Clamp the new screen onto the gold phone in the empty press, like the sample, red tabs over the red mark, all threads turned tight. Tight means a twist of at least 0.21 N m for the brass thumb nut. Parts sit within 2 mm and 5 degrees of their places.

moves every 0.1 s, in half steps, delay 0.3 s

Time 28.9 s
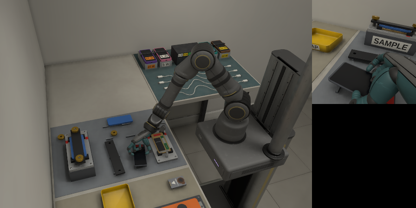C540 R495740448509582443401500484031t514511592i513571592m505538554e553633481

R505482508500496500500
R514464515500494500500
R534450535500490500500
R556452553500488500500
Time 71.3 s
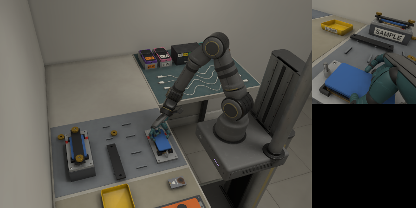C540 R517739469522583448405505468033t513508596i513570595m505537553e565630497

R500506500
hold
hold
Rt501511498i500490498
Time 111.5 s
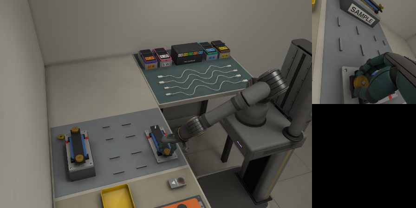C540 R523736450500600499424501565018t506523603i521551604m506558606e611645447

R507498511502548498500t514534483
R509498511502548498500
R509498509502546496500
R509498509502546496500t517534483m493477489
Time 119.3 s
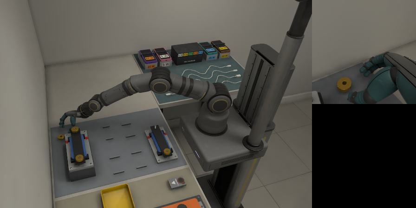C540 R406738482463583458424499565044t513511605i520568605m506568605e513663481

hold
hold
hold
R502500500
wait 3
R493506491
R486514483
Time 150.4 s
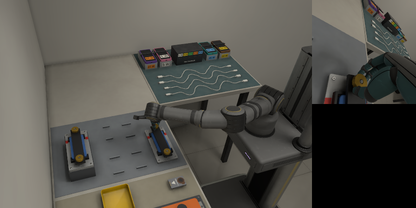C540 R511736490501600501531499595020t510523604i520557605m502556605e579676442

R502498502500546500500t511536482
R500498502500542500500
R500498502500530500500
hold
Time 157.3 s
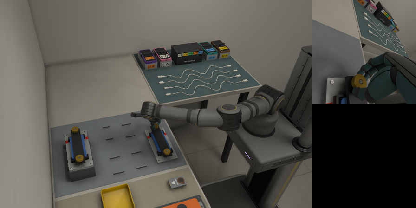C540 R511736490501600500550499587021t509522604i520556605m506556605e575677446

R500498502t511534483i497482493
hold
hold
Rt513534483i497481493m502484492
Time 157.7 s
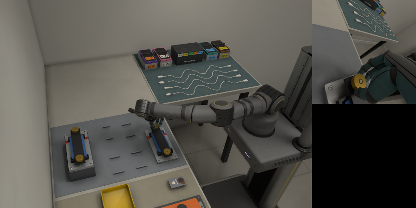C540 R511736490501600500566499575018t507523603i521556605m502553605e571678452

R500498502500502500500
R500498502500512500500
R498498502500522500500
R498498504500520500500
R498498504500512500500t514534483i495481492
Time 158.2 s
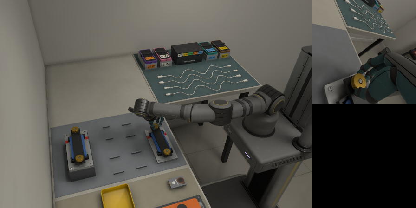C540 R511736489501600500567499574018t508523603i522556605m504554605e571679453

hold
hold
R498498502500514500500t516535482
R498498502500524500500
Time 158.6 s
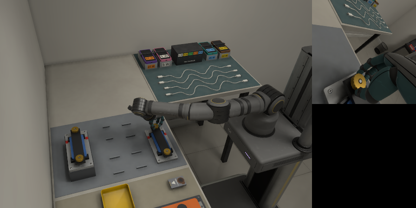C540 R511736489501600500574499567018t507523603i522555605m505554605e570679456

hold
Rt518535482i496480492
R498498504500506502500
hold
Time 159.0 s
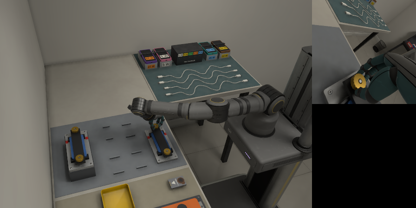C540 R511736489501600500580499560018t506523603i521555605m505554605e568680459

Rt518535481i494479491
R498498504500502500500t514528489i495483494m500487495
Rt506510498i498494499m500495499
R498496504t500499500i501500500m500501500
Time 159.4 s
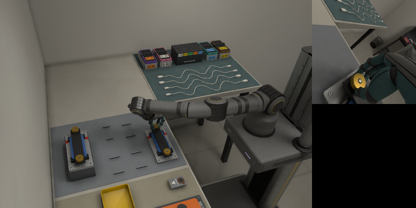C540 R511736489501600500581499559018t507524603i523555605m505554605e568680460

R496494504i501501500
Rt501499500i501502500m500501500
R498492502t502499500i500502500m500502500
Rt503495500i500506500m500505499
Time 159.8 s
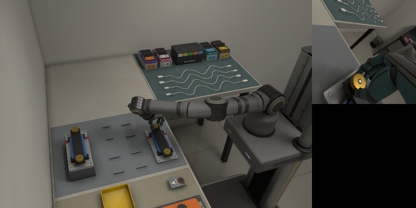C540 R511735490501600500581499559021t505521603i523556605m505556605e568680460

Rt505489500i498511500m500512499
Rt505489500i498509500
R500498500t504494501i497505500m500506500
Rt502499501
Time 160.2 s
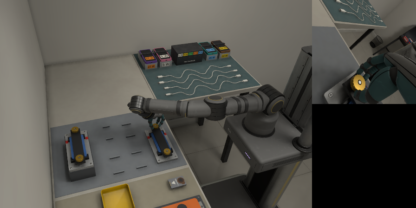C540 R511734490501600500581499558033t508516604i523562605m505562605e568680460

hold
R500496500t501498500i499503500m500502500
R500482502t501493500i500508500m500508500
R502460502500500502500
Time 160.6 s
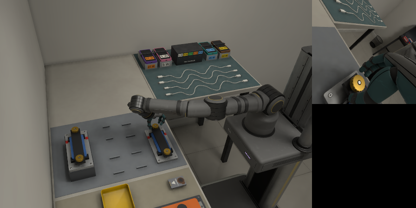C540 R511734490501600500581499558044t512510604i520567605m505568605e568680460

R510436501501500510500i500505500e524464457
R520418498500500522500
R532416497501500532500
R540420496502500540500
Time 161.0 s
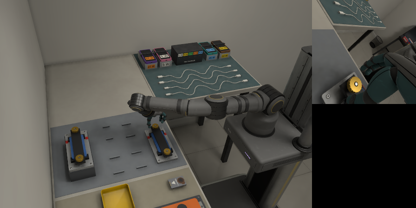C540 R512727490498600501581501558058t513504604i520575605m505576605e569676459

R544430498504500542500
R544436498504500544500
R542442500504500540500
R538448500502500538500
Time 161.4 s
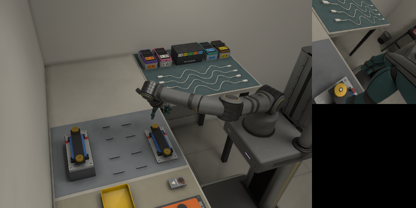C540 R516715489478597501579517559059t513504604i520575605m505576605e581664443

R530458501501500530500e561478464
R522468500502502522500e546488473
R512482501501502512500e525498485
hold
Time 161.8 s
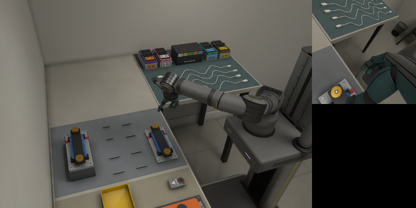C540 R522705489455589502573535559059t513504604i520575605m505576605e595657433

hold
hold
hold
hold
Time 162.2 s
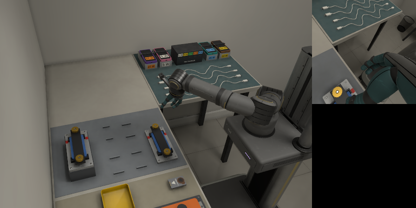C540 R524703489451587503571538559059t513504604i520575605m505576605e598656432

hold
hold
hold
hold
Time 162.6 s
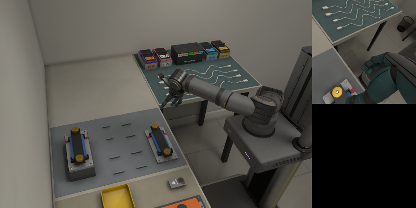C540 R524703489451587503571538559059t513504604i520575605m505576605e598656432

hold
hold
hold
hold
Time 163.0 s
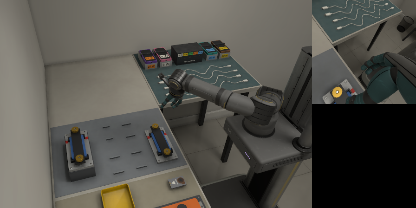C540 R524703489451587503571538559059t513504604i520575605m505576605e598656432

done
